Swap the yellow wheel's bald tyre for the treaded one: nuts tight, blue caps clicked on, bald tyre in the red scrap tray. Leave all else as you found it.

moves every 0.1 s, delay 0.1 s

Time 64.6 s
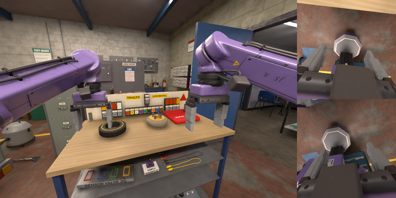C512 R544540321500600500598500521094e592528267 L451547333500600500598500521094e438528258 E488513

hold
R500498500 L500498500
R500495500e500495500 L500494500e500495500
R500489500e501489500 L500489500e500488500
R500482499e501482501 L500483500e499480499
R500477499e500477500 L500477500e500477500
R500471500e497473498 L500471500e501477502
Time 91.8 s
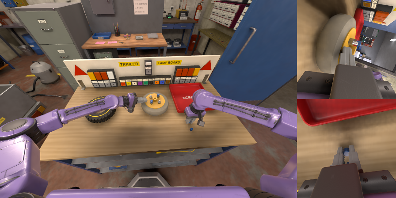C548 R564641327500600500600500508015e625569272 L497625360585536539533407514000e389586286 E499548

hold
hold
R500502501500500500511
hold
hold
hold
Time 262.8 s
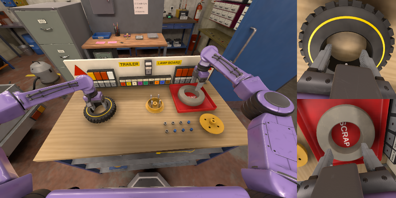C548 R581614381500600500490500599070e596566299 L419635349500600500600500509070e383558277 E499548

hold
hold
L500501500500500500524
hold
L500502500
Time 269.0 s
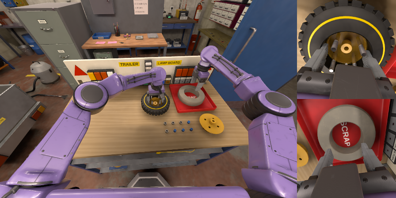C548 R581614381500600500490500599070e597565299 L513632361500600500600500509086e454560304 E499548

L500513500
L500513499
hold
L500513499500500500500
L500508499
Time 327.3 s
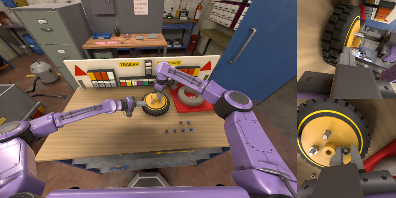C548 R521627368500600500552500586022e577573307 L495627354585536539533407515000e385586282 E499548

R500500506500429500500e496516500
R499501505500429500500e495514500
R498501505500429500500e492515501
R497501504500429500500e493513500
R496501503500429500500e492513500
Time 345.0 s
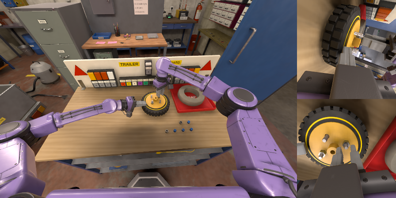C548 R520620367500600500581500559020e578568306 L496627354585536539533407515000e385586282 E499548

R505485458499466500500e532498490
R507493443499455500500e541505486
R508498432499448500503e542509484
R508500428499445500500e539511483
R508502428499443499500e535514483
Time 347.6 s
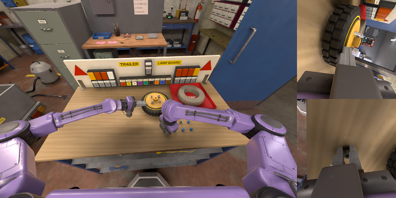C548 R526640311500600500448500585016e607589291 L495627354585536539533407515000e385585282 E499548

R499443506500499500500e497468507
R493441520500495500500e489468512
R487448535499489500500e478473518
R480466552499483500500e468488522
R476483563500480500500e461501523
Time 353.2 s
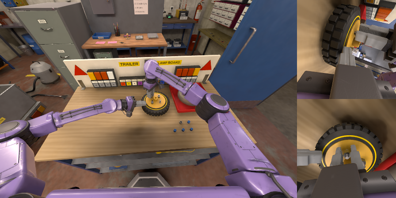C548 R504626369500600500553500585022e562578308 L495626354585536539533407515000e385585282 E499548

R499501496500430500500
R501501496500430500500e502512499
R502501497500429500500e502511499
R503501498500433500500
R502501499501454500500e503508499
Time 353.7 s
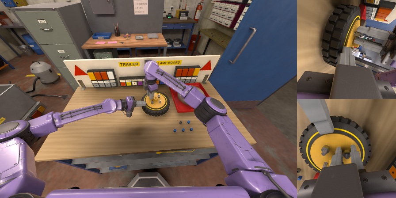C548 R504626367500600500447500585022e562583308 L495627354585536539533407515000e385585283 E499548

R501501500500482500478
R499501502500519500500
R498500504500548500500e497494501
R498500505500565500500e497492501
R498500506500571500500e497488501
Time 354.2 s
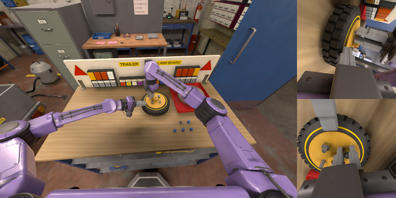C548 R505626367500600500444500583016e563584308 L495627354585536539533407515000e385585283 E499548

R499500506500572500500e498486501
R500500506500572500500e498488501
R501501506500572500500e500489500
R502501505500572500500e500489501
R503501505500572500500e502489500
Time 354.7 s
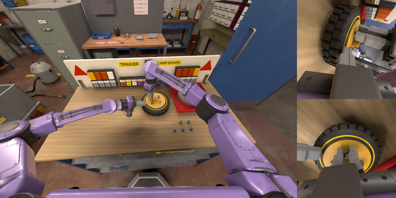C548 R505626369500600500559500580016e562579308 L495627354585536539533407515000e385585283 E499548

R504501504500571500500e503489501
R504500503500571500500e503488500
R504500502500572500500e506488499
R504500501500572500500e506488499
R504500501500567500500e505487499
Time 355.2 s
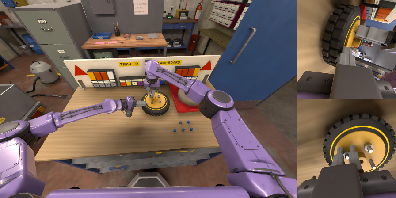C548 R506626369500600500600500492016e563574309 L495627354585536539533407515000e385585283 E499548

R503500501500546500500e504491499
hold
hold
R500500502500501500500
hold
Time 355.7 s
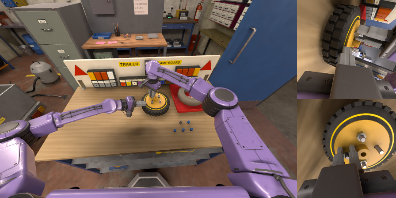C548 R507626369500600500576500435016e565570308 L495627354585536539533407515000e385585283 E499548

hold
R499500503500475500510
R497500503500450500506e495510501
R497501503500432499500
R497501502500429500500e496514501
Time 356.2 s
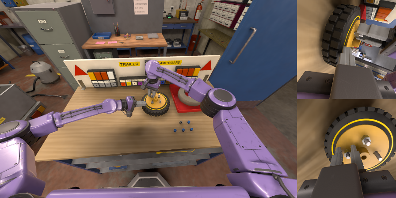C548 R506626369500600500594500466022e564571308 L496627354585536539533407515000e386585283 E499548

R496501501500429500500
R495501499500429500500e496512500
R496501498500429500500e497513500
R497501498500429500500e499513499
R498501498500429500500
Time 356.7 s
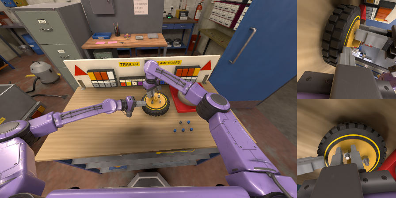C548 R505626369500600500578500562022e562577308 L496627354585536539533407515000e386585283 E499548

R499501497500429500500e501511499
R499500496500429500500
R501501496500429500500e502513499
R501500497500430500500e501511499
R502501497500434500500
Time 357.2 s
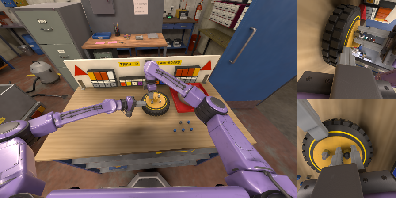C548 R504626367500600500467500594022e563582308 L495627354585536539533407515000e385585282 E499548

R502501499500454500500e501508499
R502501500500482500478
R499501502500519500500
R498501504500548500500e498493501
R498501505500565500500e498490501
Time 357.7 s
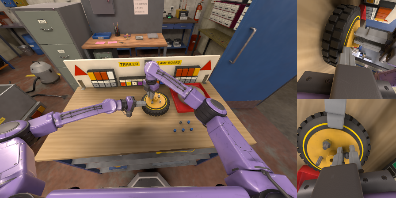C548 R505626366500600500437500578016e563585308 L495627354585536539533407515000e385585283 E499548

R498501505500570500500e496490502
R499501506500571500500e498488501
R500501506500571500500e498489501
R501501506500571500500e498490501
R502501505500571500500e500490501
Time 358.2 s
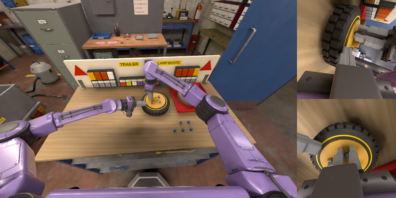C548 R504626368500600500541500591016e562580308 L495627354585536539533407515000e385585283 E499548

R503501505500571500500e502489500
R504501504500571500500e503488501
R504501503500571500500e503488500
R504501502500571500500e504488500
R504501501500571500500e506489499
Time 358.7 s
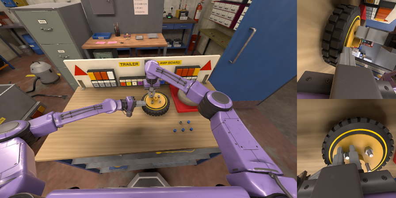C548 R506626369500600500599500514016e563575309 L495627354585536539533407515000e385585283 E499548

R504501501500567500500e507489498
R503501501500546500500
R501501502500518500510
R499501503500481500506
R497501503500452500500e498509499
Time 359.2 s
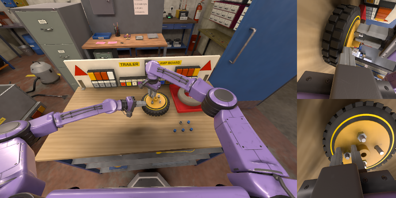C548 R507627369500600500578500437026e565571308 L496627354585536539533407515000e386585283 E499548

R497500502500435500500
R497500501500430500500e496513501
R496501501500429500500
R495501500500429500500e496513499
R496501499500429500500e496512500
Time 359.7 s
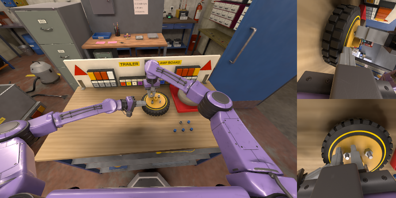C548 R505626369500600500594500533022e563575308 L496626354585536539533407515000e385585283 E499548

R497501497500429500500e498513500
R498501497500429500500
R498501497500429500500e501512498
R500501497500430500500
R500501496500429500500e501513499
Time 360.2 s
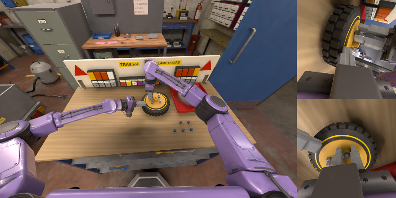C548 R504626368500600500522500598022e562580308 L495627354585536539533407515000e385585283 E499548

R502500497500429500500e503512498
R502501497500433500500
R502501499500455500500
R502501501500482500478
R499501502500519500500e499499500
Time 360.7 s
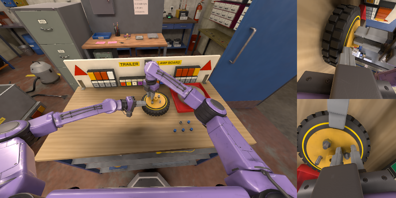C548 R505626366500600500428500569022e563585308 L496627354585536539533407515000e386585283 E499548

R498501503500548500500
R498501505500565500500e498491501
R498501505500570500500e498489501
R499501506500571500500e497490501
R500501506500571500500e498488501
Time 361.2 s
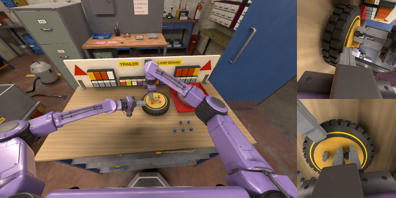C548 R504626368500600500497500600016e563582308 L495626354585536539533407515000e385585283 E499548

R501501506500571500500e498489501
R502501505500571500500e500490501
R503501505500571500500e502490500
R504500504500571500500e503489501
R504500503500571500500e503488500
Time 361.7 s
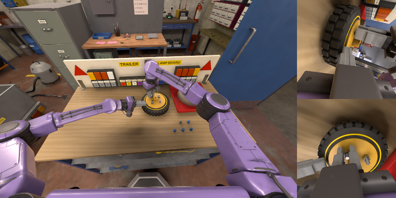C548 R505626369500600500583500556016e562577309 L495627354585536539533407515000e385585283 E499548

R504500502500571500500e506488499
R504500501500571500500e506488499
R504500501500567500500e505487499
R503500501500546500500e503493500
hold
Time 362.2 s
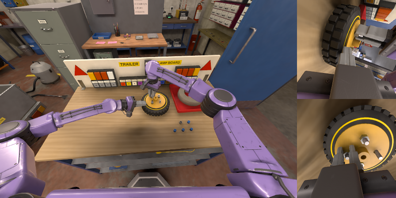C548 R507626369500600500582500443016e564572309 L495626354585536539533407515000e385585283 E499548

R501500502500506500500
hold
hold
R499500503500475500510
R497500503500450500506e496508500
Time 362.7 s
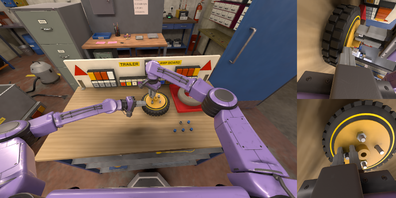C548 R507626369500600500576500435016e565571308 L496627354585536539533407515000e385585283 E499548

R497501503500432500500
R498501502500429500500e496512501
R497501501500428500500
R495501499500429500500e497512499
R496501499501429500500e498513500
